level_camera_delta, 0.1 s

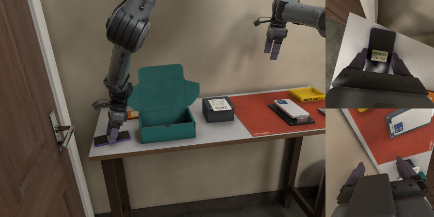R 478 325 1203, -11 99 6, -8 5 -100, 94. L -252 549 925, -33 94 -9, -28 0 96, 70. Base. Camera 565, -3 43 90, 100 7 0

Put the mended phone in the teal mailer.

L501492500500500500496 B500500500
